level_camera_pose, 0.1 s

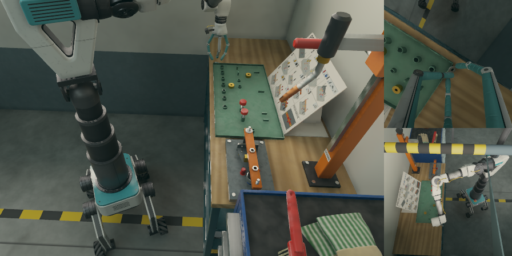R 157 766 1269, 0 99 -12, 1 12 99, 33, tips 0 12 187, 25 15 200, -24 14 200. Base. Camera 1583, 1 72 69, 100 -2 0
R539691567500599488501512599033t500500500i500500500m500500500 B500500500

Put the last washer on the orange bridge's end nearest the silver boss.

R539691567500599488501512599040t500511493
